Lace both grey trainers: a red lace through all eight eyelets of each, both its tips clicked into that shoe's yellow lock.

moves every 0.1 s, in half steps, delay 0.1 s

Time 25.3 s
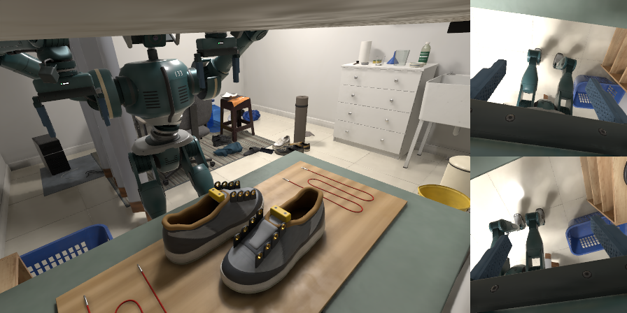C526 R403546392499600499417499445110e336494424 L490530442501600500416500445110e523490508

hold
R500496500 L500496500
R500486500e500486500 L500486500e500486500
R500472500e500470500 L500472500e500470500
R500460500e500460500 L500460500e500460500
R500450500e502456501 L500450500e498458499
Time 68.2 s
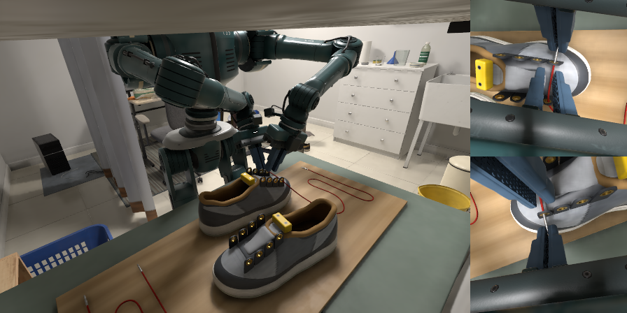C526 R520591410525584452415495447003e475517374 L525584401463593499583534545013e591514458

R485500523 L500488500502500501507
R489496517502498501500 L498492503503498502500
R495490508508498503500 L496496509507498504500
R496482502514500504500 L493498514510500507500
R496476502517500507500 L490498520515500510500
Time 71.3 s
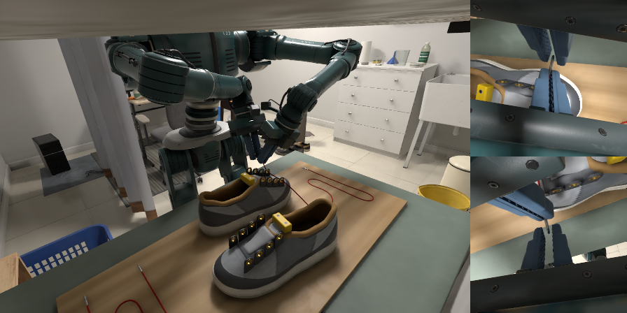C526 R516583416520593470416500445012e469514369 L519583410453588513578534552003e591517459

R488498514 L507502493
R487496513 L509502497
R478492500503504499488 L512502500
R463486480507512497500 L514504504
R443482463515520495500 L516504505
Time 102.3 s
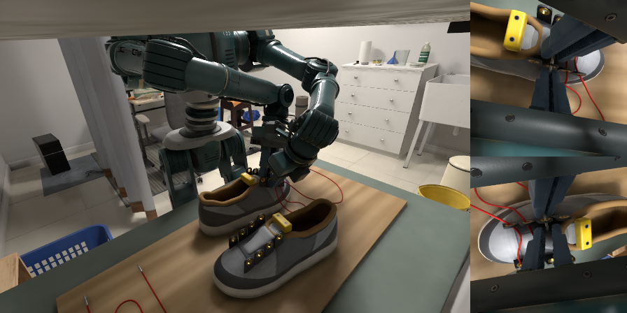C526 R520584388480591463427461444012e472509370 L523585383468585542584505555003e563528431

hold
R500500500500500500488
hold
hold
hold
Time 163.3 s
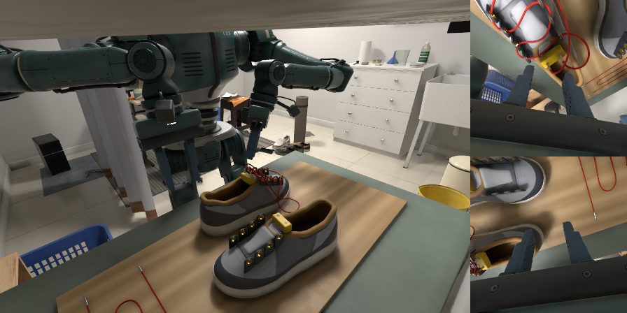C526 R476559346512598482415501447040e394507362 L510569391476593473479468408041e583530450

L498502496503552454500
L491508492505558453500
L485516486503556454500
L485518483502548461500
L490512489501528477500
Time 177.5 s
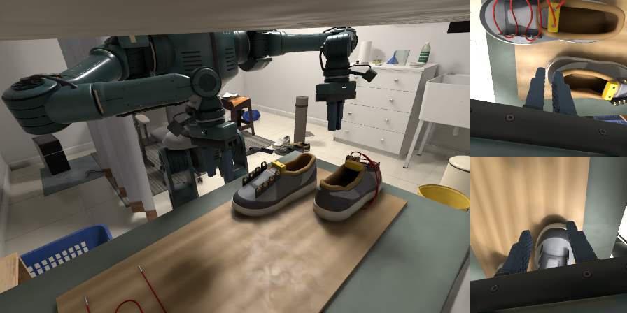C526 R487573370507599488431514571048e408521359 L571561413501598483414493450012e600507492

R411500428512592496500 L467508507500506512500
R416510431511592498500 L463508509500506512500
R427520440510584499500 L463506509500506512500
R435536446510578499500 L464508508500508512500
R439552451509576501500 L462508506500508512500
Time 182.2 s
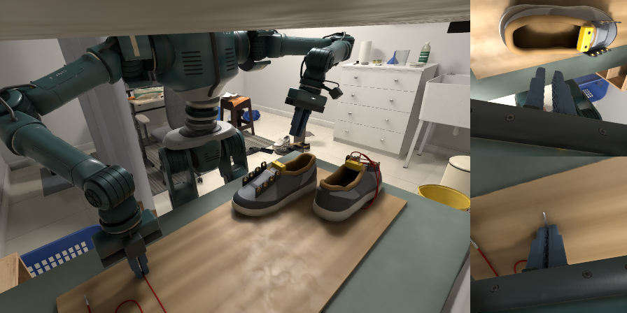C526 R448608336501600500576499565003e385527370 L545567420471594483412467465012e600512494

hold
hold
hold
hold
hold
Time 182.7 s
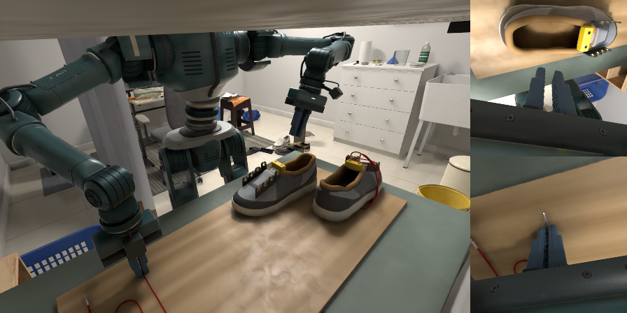C526 R448608336501600500576499565003e385527370 L545567420471594483412467465012e600512494

R500484500
R500470500499500502500
R500466500
R502468501
R508468503502502501500
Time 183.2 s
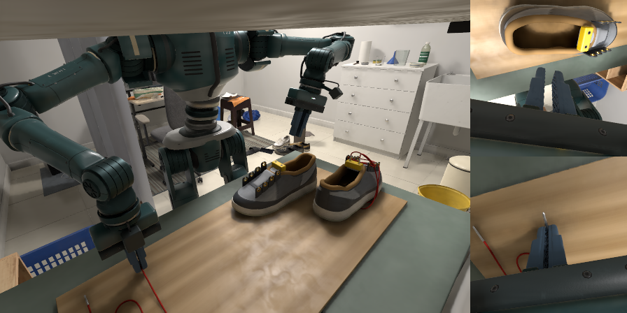C526 R448603336500600499576500565003e384526370 L545567420471594483412467465012e600512494

R518466505502504501500
R535466513502504501500
R548468517503504502500 L495502497501500496500
R558472521503506502500 L465508473496498476500
R560474522503506502500 L435514446495496453500
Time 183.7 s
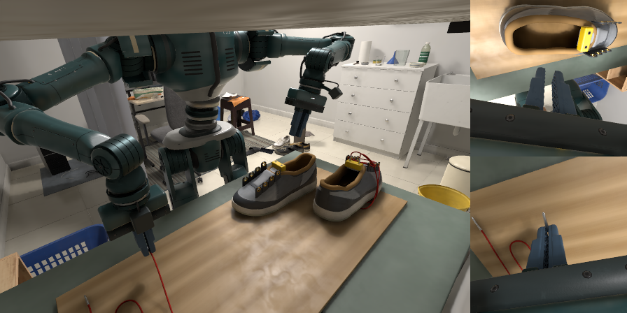C526 R457593339499600501579500562003e390526367 L544567419475595482411470464012e600512487

R563476524503506502500 L421514434493494445500
R568478528503506502500 L421514434490494446500
R574482534503506502500 L428516439491494448500
R577486536503504502500 L433518442490494453500
R579492540507504504500 L437522447491496458500
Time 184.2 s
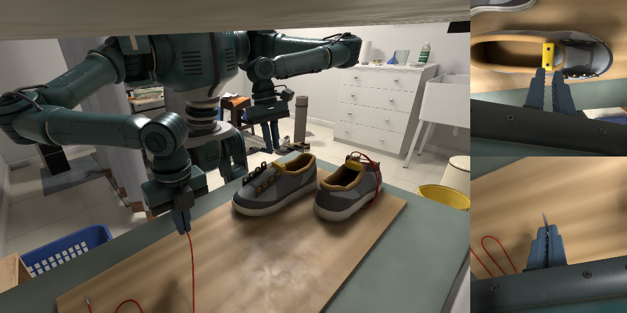C526 R474587346497600504582500557003e403528362 L526571403519595475408508461012e584513446

R584496548509504504500 L447524453492498464500e390486409
R592498553512504503500 L460522462494498472500e410480436
R597498556517504504500 L474522471497498483500e434494462
R593500556517502504500 L485526478498500492500
R578500549512502503500 L492528483
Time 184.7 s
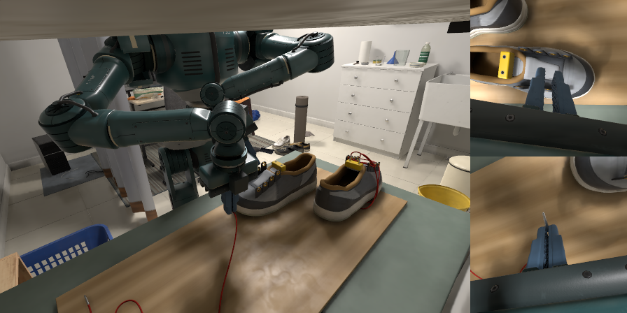C526 R499586359494599515584497554003e427532360 L512577391548583470416533456012e556511424

R559500538508502503500 L496528488
R537500527 L499528490
R521502516501500498500 L500524493
L499512497
R501500503
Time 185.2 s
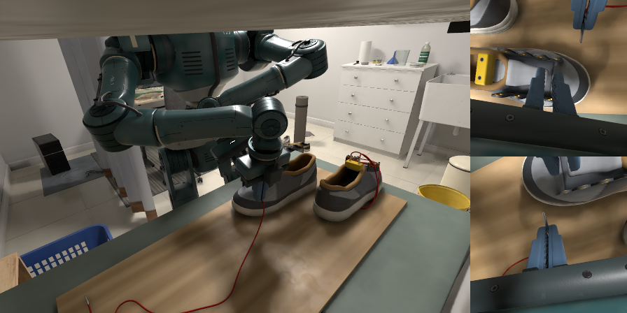C526 R513586368492597521585495553003e443534362 L512585388549582470417534456012e553515423

hold
L500500500
hold
hold
hold
hold
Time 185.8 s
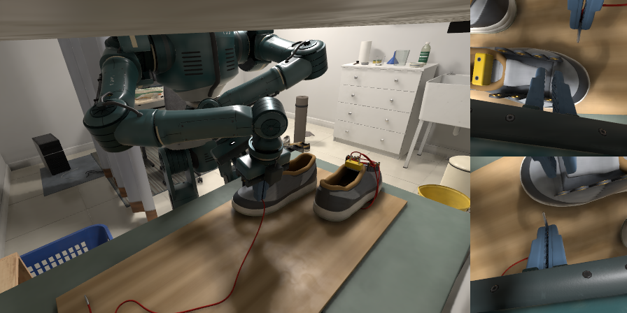C526 R514586368493597521585495553003e442534362 L511585388549582470417533456012e553515423

hold
hold
hold
R510510507 L502500497
R517520514500502500500 L503500495
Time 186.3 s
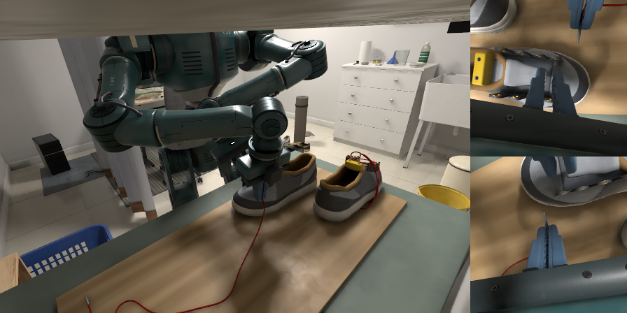C526 R514586368493597521585495553003e442534362 L511585388549582470417533456012e553515423

R518522516 L504500493
R516516515 L503502495
R512514515 L502502494498502499500
R508512513 L502502497
R505508510 L501502498
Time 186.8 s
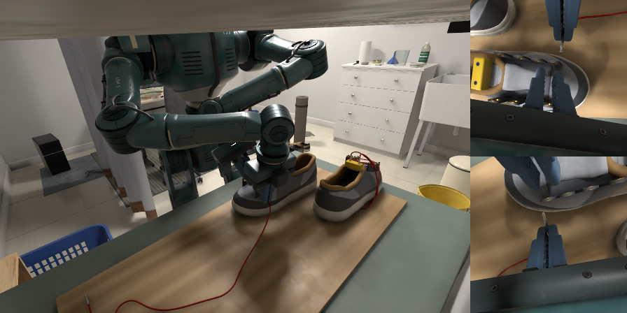C526 R518591372493597521585495552003e447536364 L512585386549582469416533456012e553515423

R502504508 L501502498
R499502509500502500500 L501504498
R497500508 L501504498
R492498512 L500508500
R487494516 L500512500
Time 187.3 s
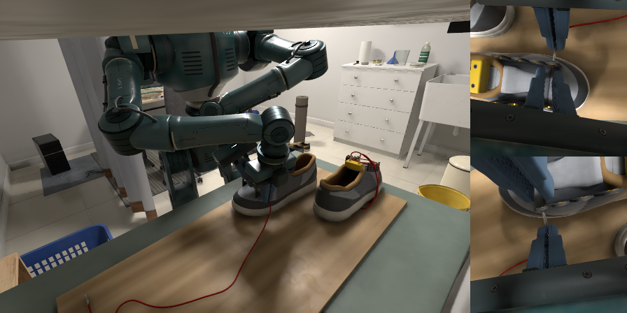C526 R518592375493597521586495551003e447537365 L513586386549582469416534457012e553515423

R485494519 L501512498
R488494518 L503508495
R492498512 L502504497
hold
hold
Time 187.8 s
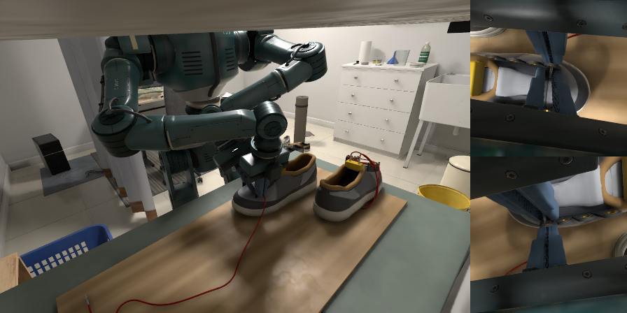C526 R515591379493597521586495551003e444538364 L513589385549582469416534457012e553516423

L500500500499500502488
hold
hold
hold
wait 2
R500500500500498500510
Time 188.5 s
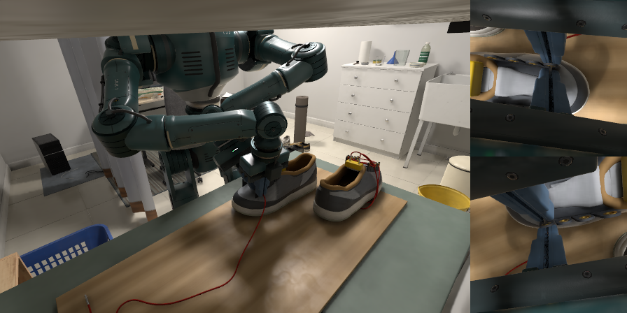C526 R516591379493597521586495551003e444538364 L513589385548582468416533457003e553516423

hold
hold
hold
R501494498 L496500502
R502482497 L492498512
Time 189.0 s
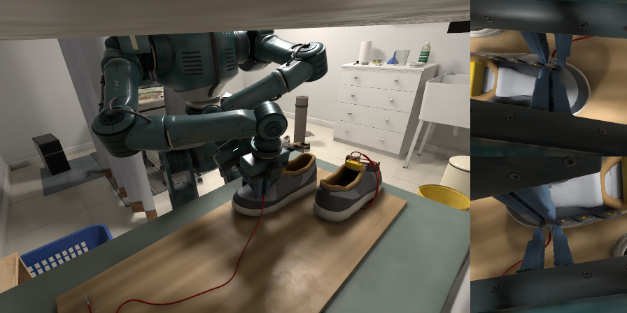C526 R516590379493597521585495552013e444538364 L513589385548582469416533456003e553516423

R503476495 L489496517
R502476497 L488494518
R502480497 L488494518
R501486498 L488494518
R499492502504500501507 L489494517499500502500
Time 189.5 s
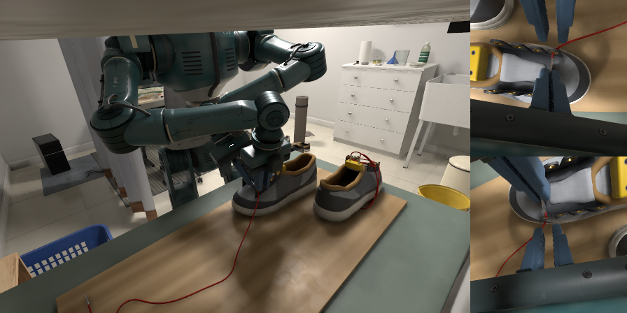C526 R516585378493597521585495552013e445535364 L510587390548582468416533457003e552516423

R498494503512500500500 L491492513497498505500
R494496506517500499500 L495490508495496508500
R493500507521500497500 L496490502492496512500
R493500507524500496500 L497492501493496514500
R493498507524500499500 L497494501493496514500
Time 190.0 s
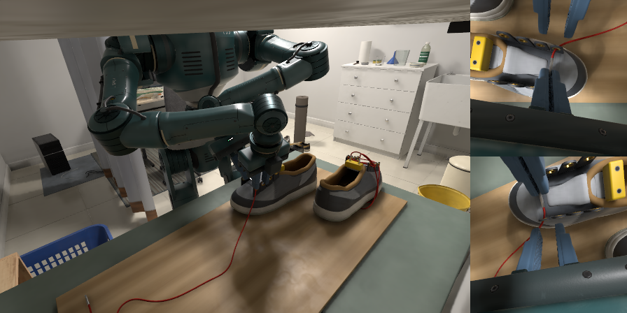C526 R515584380494593535585486551020e443536364 L508585392542584465415524453003e554516424

R495500508524500499500 L497492501491496513500
R493500510527500496500 L497492501489496517500
R492500509529500495500 L497490501490494520500
R492500509531500496500 L499490502490494520500
R495500508523500498500 L500492500493496514500
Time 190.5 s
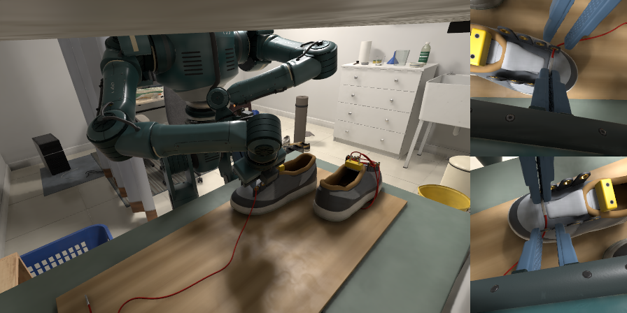C526 R513584382497579561584469544020e440541365 L508582392529586459415503447003e563516428

R497498505510500499500 L498496499496498507500
hold
hold
hold
hold
hold
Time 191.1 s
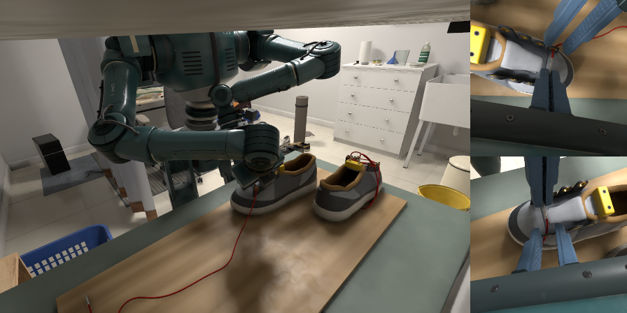C526 R512584383498576564584467543020e440542366 L507582392527586457415500447003e564516429

R496504509500498500492
R494506520
R492506519
R493502514
hold
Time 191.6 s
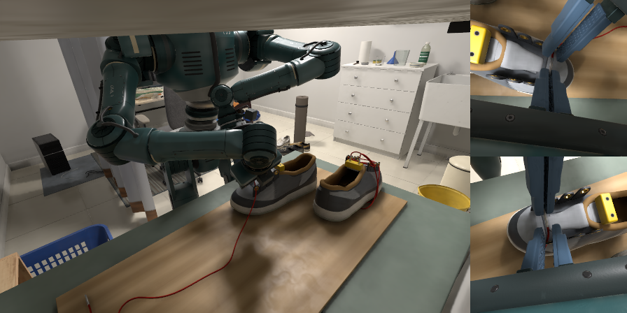C526 R511584386497577564584467543012e439543366 L507582392527586457415500447003e564516429

hold
R500500500500500500488
hold
hold
hold
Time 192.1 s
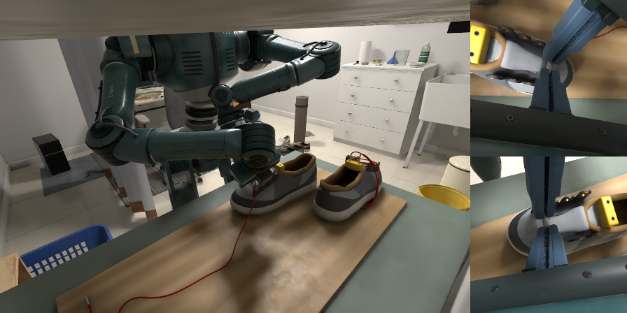C526 R511584387497577564584467543003e438543366 L507582392527586457415500447003e564516429

hold
hold
L502500501500500500510
hold
L500500500
hold
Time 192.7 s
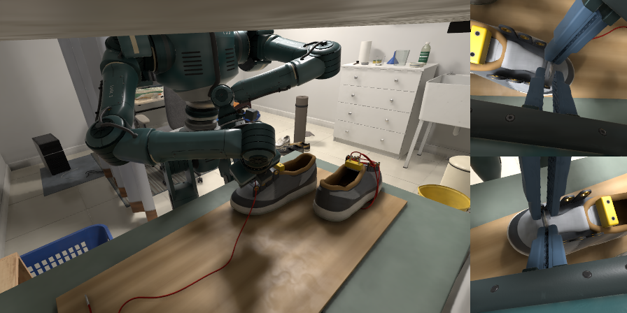C526 R511584387497577564584467543003e438543366 L508582392527586457415500447013e564516429

L497498505e499510502
L492494512e500504500
R499502502493500496500 L490494515e497502498
R498502503485502490500 L491496513
R497500505477502487500 L492498512
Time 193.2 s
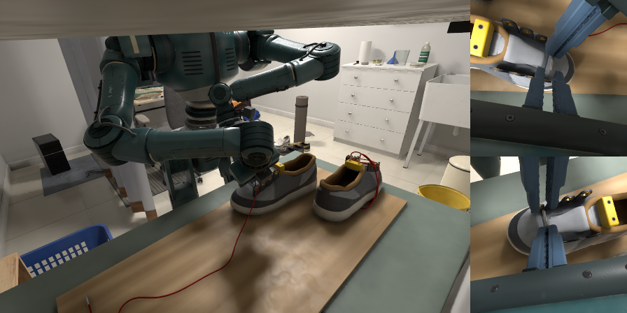C526 R511585387499579561583466545003e437543366 L506581395527586457415500447013e564517429

R497500505475502486500 L493498510
R498500503478502486500 L493502510
R498502503482502488500 L492504512
R498504503483502489500 L492504512499502497500
R498504503485502490500 L494506513
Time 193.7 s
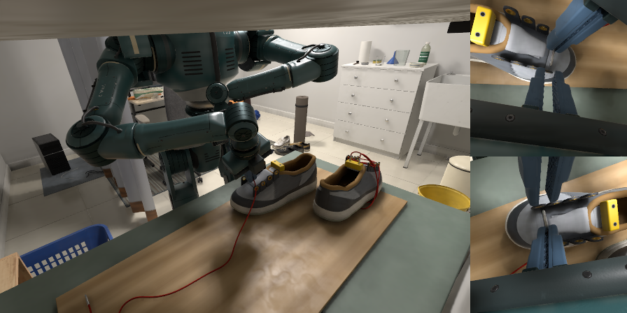C526 R510585388510590543580467550003e430543365 L504581398527586457415500447013e563518428

R497506501487502491500 L493510514499500497500
R499508502487500491500 L490516515499502494500
R499512502490500493500 L493524510498502492500
R500516500 L500532500500502493500
R500514500 L503526495
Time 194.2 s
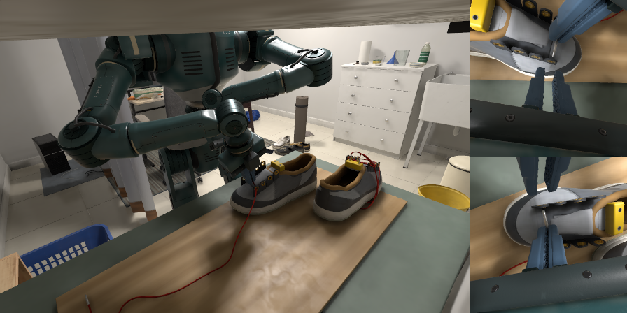C526 R509588389518593533578467553003e425543365 L503587401531584456414505448013e558521426

R500508500 L502512497
L500504500498500499500
hold
hold
hold
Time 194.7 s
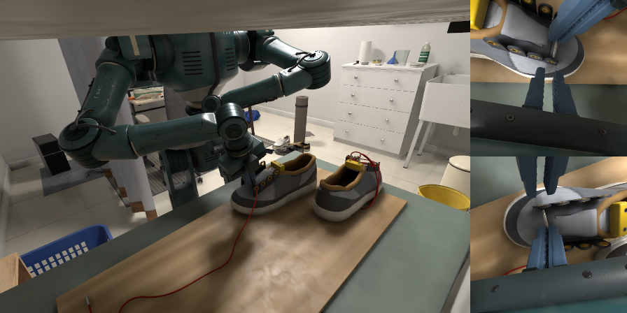C526 R509589389517593533578467553003e425544365 L503589400532584455414505449013e557522426

R501498503 L501500498
R495500511 L502502497
R491502518 L502504497
R487504520 L502504497
R488504518502500501500 L503504495
R492504512 L502504497
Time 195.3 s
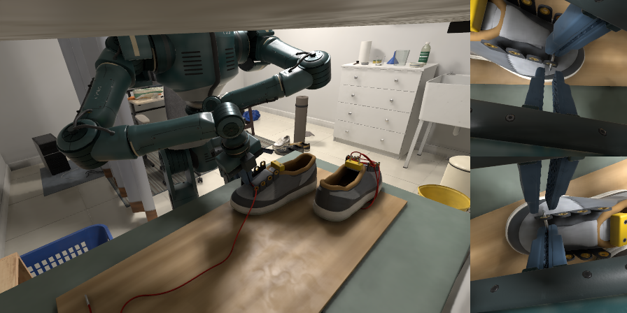C526 R507589393517593533578466553003e423545366 L503589399532584455414505449013e558522427

hold
hold
L500500500502500501488
hold
hold
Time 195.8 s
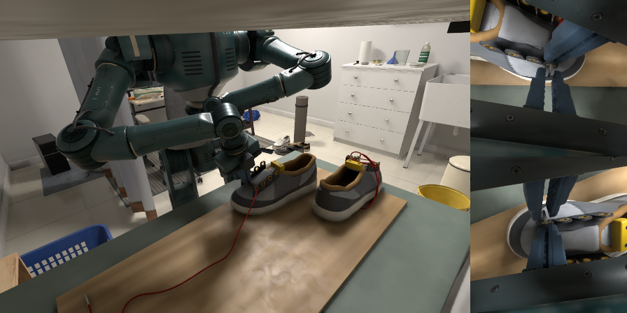C526 R507590394517593533578467553003e423545366 L503590399531584456414505449004e558522427

hold
hold
hold
R500500500500500500510
hold
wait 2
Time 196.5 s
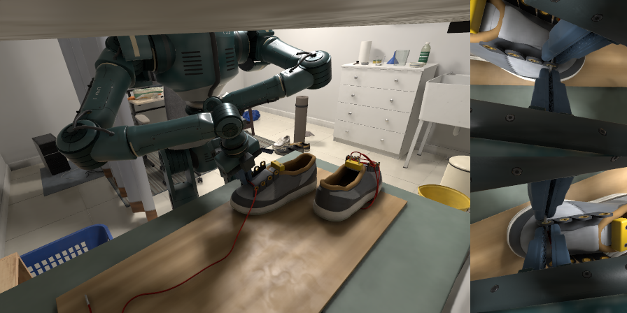C526 R507590394517593533578466553013e423545366 L504590399531584456414505449003e558522427

R501494498 L498500503
R503482495 L493502510
R503476495 L489504517
R502476497 L488504518
R501482498 L489502521
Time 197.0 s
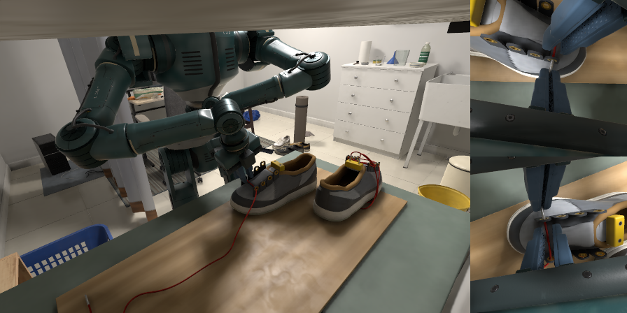C526 R507587393517593533578466553013e423544365 L502590401531584456414505449003e557523426

R501486498 L485502526
R500490500502500501507 L486498522
R497494505503500502500 L491494513503502502500
R493496510507500504500 L496488507507502507500
R488498514512502508500 L499482504511500509500
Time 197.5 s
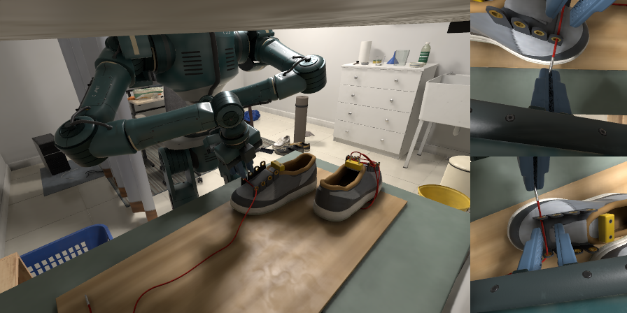C526 R507583393516592535578466552020e424542364 L499590407530585457414505449003e556524426

R485498519517502511500 L498474503513500513500
R480498523518500512500 L499468502515500517500
R485500519514500507500 L500472500512502515500
R493500507507500504500 L500486500507502507500
L498496499502500501500
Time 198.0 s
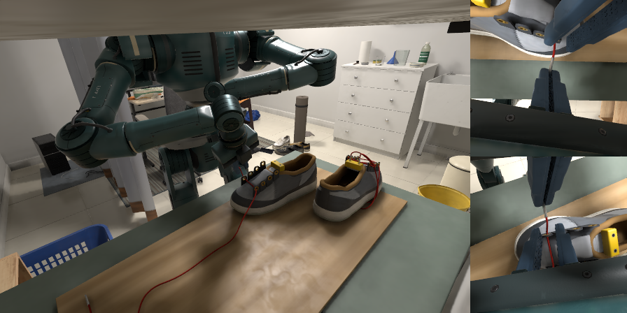C526 R503583398510588547581466547020e423544365 L499583408519592467413500450003e562520429

R500500500
hold
hold
hold
R499500502501500498492
R498504511
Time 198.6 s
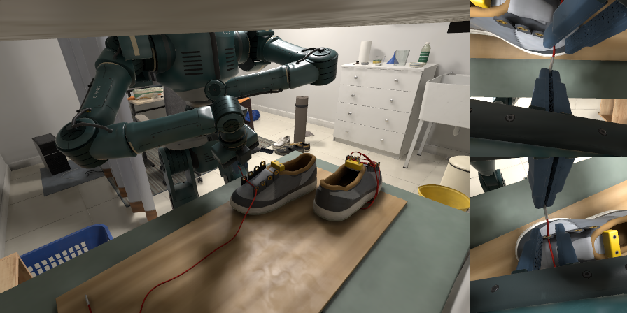C526 R503583398509588547582466547020e424544365 L499582408519593468413500450003e563520429

R496506517
R493506517
R494506513
R497504505500502500500
R499500502
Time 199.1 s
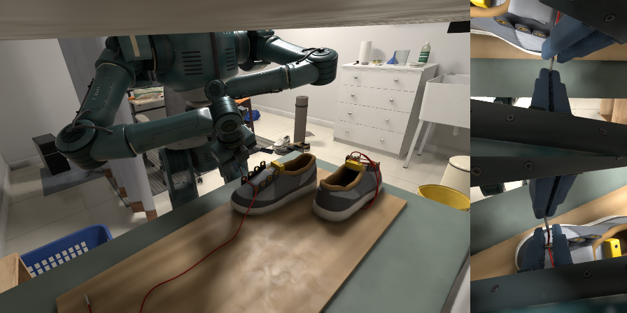C526 R502584402510587548581466547012e422545366 L499582408519593468413500450003e563520429

hold
R500500500500500500488
hold
hold
hold
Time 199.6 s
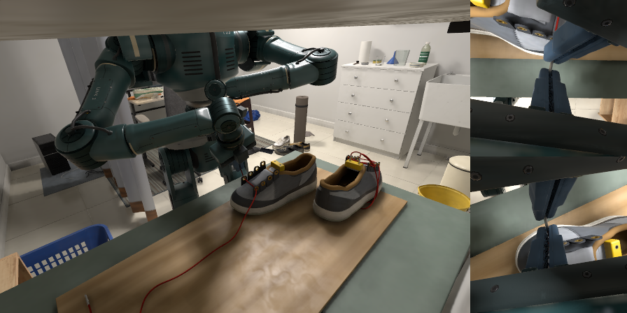C526 R502584402510587548582465546003e422545366 L499583408518593468413500450003e563520429

hold
hold
L502500501500500500510
L502500501500500500509
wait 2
R501500498 L498500503
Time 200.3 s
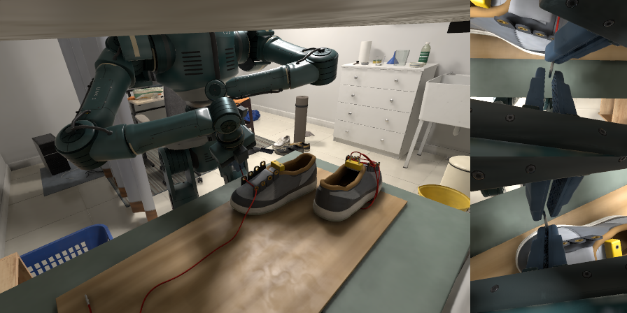C526 R502584402510587548582466546003e422545366 L499583408518593468413500451012e563520429

R503500495 L493500510
R504500491 L492500516
R501500491 L495496518
R497502491 L509492523501496503488
R490504489 L531486525502488508500e545502530
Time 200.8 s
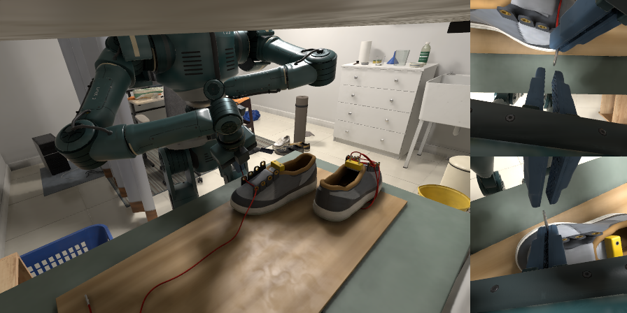C526 R502584400510587548582466546003e422545366 L498582411519593467413500451012e562521429

R489504488 L557482533503480517500e576502559
R487504487 L575480542504470524500
R487506487 L593480537503460528500
R488506490 L608480521506452530500
R489504491 L615482503510442533500
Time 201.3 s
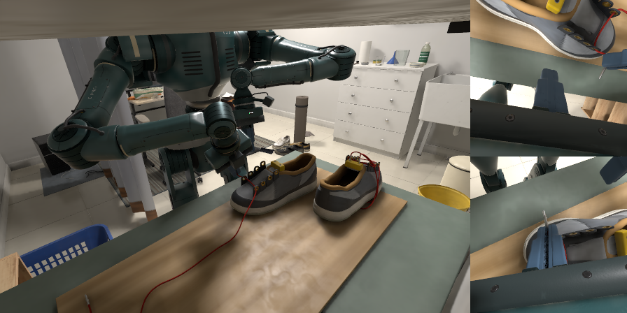C526 R499585397510587548582466546003e419544366 L515577420509596473428487432000e584520448

R491502492 L616486487511432534500
L601496473515426531500
L571510468518422524500
R498500499 L547524469520424518500
L533536476517432514500
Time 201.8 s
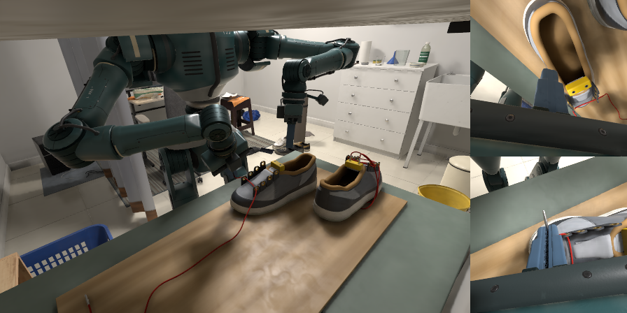C526 R497586396510587548582466546003e417544366 L542575415492599486490485402000e598517478

R500500500 L525540488512442510500
L517538499510452507500
R497500498 L514536507507462504500
R487500491 L512536508503472502500e500510512
R474498485 L510530507502482501500e500504507
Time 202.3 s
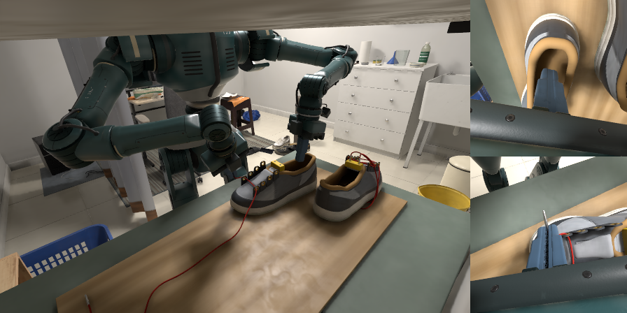C526 R497586395510587548582466546003e416544366 L549585413488599493543498409000e597523479

R461496479 L505516503
R453494474500498500500
R445494471498496499500
R440496471498492496500
R439496469494484494500
